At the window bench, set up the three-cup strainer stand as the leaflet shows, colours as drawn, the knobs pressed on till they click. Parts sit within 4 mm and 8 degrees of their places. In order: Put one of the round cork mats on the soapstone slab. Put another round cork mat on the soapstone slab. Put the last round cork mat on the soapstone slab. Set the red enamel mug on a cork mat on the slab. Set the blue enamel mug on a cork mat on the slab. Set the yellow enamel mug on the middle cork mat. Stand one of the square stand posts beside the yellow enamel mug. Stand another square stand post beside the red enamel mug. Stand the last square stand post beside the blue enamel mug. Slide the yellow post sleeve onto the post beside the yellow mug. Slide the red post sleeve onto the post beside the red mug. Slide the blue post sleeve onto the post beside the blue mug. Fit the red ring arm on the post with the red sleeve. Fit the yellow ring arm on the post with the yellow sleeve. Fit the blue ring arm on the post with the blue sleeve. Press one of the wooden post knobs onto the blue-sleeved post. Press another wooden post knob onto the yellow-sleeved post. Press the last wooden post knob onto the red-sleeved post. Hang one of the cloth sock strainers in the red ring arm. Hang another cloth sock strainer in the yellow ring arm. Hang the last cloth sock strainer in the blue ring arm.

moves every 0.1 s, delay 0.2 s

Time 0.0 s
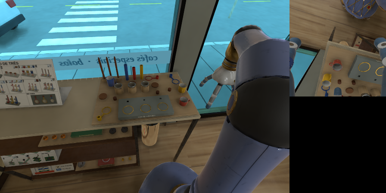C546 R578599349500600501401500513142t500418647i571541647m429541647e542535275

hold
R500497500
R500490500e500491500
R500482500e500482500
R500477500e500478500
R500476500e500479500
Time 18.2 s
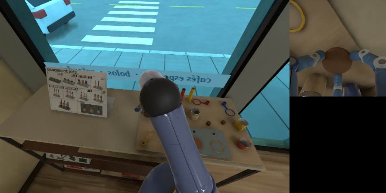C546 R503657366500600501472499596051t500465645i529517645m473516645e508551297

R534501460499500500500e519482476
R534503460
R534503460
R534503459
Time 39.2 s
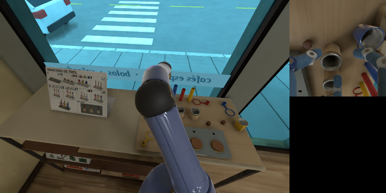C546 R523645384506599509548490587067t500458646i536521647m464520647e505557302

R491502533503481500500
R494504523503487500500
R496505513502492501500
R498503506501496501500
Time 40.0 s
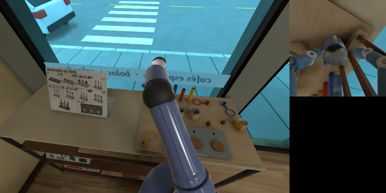C546 R518647400502599514518486597067t500458646i536521647m464520647e509565313

R498511497501499500500
R498515498
R499515499
R500514499
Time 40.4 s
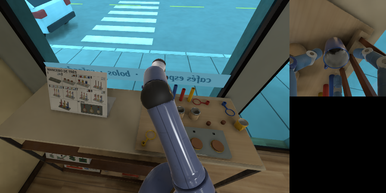C546 R517650399502599515518485597067t500458646i536521647m464520647e508565312

R500511499
R500506500
hold
hold
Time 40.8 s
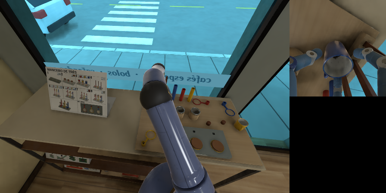C546 R517656399502599515518485597067t500458646i536521647m464520647e507567313

hold
Rt500505500i496498500m505498500
hold
Rt500505500i496498500m505498500
Rt500505500i496498500m505497500
Rt500505500i496497500m504497500
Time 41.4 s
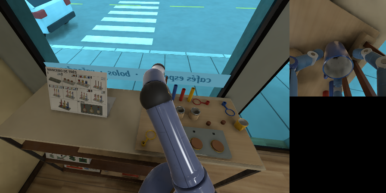C546 R517656399502599515518485597061t500462647i534519647m467519647e507567313

Rt500505500i496497500m504497500
Rt500499500i496498500m500499500
Rt500502499i498499499m503498499
Rt500507498i493496498m509495497
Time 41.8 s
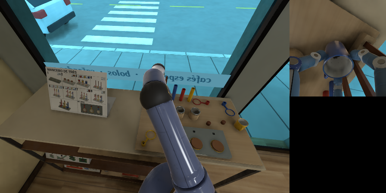C546 R517656399502599515518485597052t500466647i529517647m470517647e507567313

Rt500512497i488493496m514492495
R501495500t500512496i486492495m515491494
R501486500
R502474497500501500500
R505463494t500511497
R512461486500502500500m514491495
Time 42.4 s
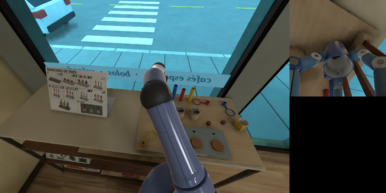C546 R517653399502599514518485597049t500468646i528516646m472517646e507566313

R522466477500504500500
R529477469500505500500
R533489463499505500500e509476474
R536497461499506500500e510478475
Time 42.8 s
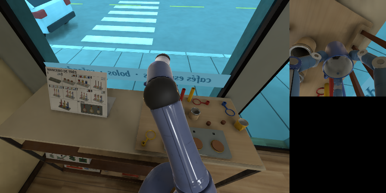C546 R523638393503599515521485597049t500467646i528516646m472517646e511557305

R537499461499506500500e513479475
R537500460499506500500
R536501460499506500500
R536501461499506499500
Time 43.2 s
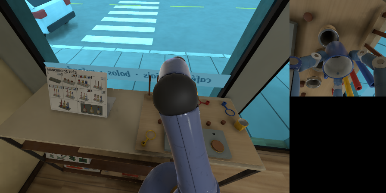C546 R538635377503599515529485595049t500467646i528516646m472517646e516546293

R536500461499506499500
R536500461499506500500
R536501460499506500500
R536501461499506499500
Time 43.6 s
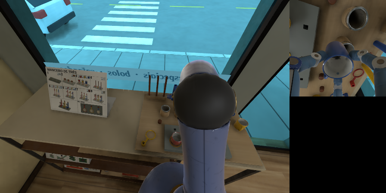C546 R554635360505599515537484592049t500467646i528516646m472517646e524539282

R536500461499506499500
R537500461499506500500
R537501461499506500500
R536501461499506499500
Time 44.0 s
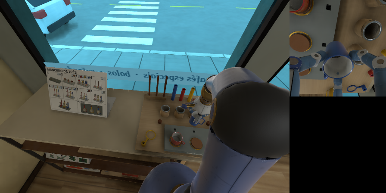C546 R570636343506599514545485588049t500467646i528516646m472517646e535534270

R536501460499506499500e534500463
R533502463499506499500e526502470
R528506470499505499500i486493495m513490495e514502482
R520511479499504499500e504501498
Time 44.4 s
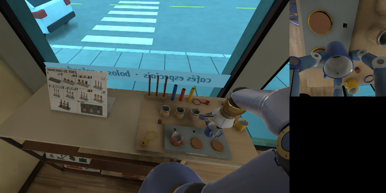C546 R585636326507599514552485584049t500467646i528516646m472517646e550532255

R512515489e498500510
R505513495e498500512
R501506499e499500506
hold
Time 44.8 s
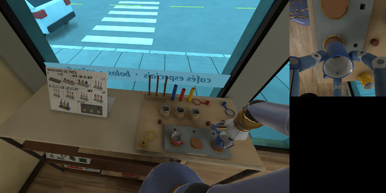C546 R594641316508599513557485581049t500467646i528516646m471516646e553533252

hold
R501504501498501501500
R502507502497501501500e507502511
R502508503e509502506
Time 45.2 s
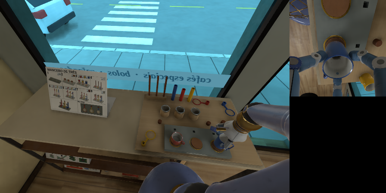C546 R595642316508599513557485581049t500467646i528516646m471516646e553533253

R501507501
hold
Ri488493496m514492495
hold
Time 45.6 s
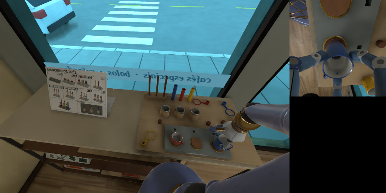C546 R595646317507599510557488581049t500467646i528516646m471516646e557534256

hold
Rt500506498i494496498m507496498
Rt500499500i499500500m500499500
Ri501501500m499500500
Rt500499500i501501500m499501500
Rt500498500i502501500m499501500
R500498500t500497500i502501500m498501500
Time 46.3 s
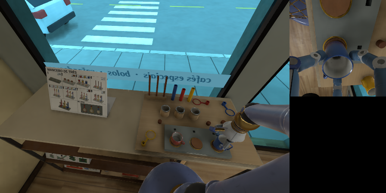C546 R595646317508599510557488581053t500465647i529517646m469517647e557534256

R500490500t500493500i506503500m495503500
R500480500t500495500
R500470500e442498529
R502466502500499500500e446501530
R508473508500496501500m499501500e491501506
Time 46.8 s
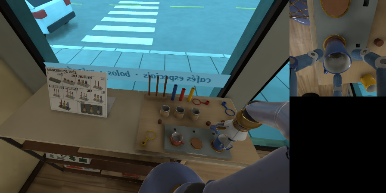C546 R595641317508599510557487581063t500460647i534519646m466519647e549533258

R517485510499493502500e549499473
R524497512498492501500e585506456
R525506515499492500500e583515470
R525511518499491500500i500501501
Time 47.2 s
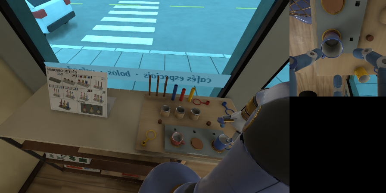C546 R599630319506599509553489584066t500459647i535520646m464520647e546532260

R529514522498489501500
R537516525498487501500
R542519527497485500500
R541519528497484500500
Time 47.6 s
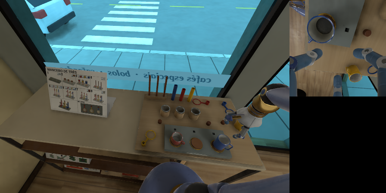C546 R611634327503600508541492591067t500459647i536521647m464521647e577541253

R541518528498484499500
R542518527498485499500
R538517526498486499500
R533516524498487499500
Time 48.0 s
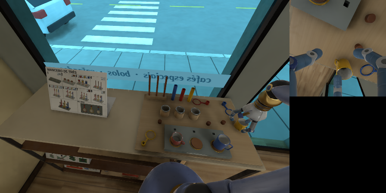C546 R629642339500600504519496598067t500459647i536521647m464521647e599557263

R524514517498490499500
R515511511499494498500
R508506505500497498500
R502502502
